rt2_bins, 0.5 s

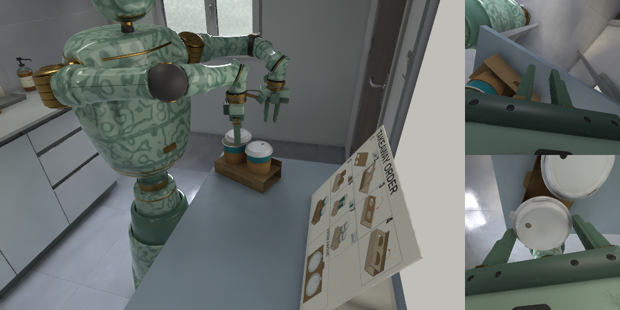R 329 165 155, 0 -1 -100, 56 -83 1, 93. L 352 343 148, -8 -8 -99, 80 59 -11, 25. Base. Camera 880 -555 628, -53 66 -53, 80 60 -5

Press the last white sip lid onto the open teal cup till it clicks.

0 120 124 118 130 128 128 53 128 128 128 128 128 128 198 128 128 128
